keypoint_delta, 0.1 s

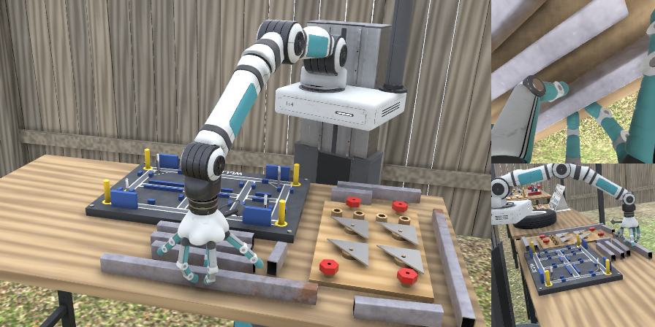R -78 586 890, 0 100 0, -22 0 -98, 32, tips 0 -24 147, 112 -36 129, 14 20 147, -15 20 147, -111 -36 131. Base. Camera 597, 1 35 94, 100 -2 0

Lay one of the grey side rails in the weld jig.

R500500500496501481505500519t500505500i499500501m497496500r503496500l498499498 B500500500
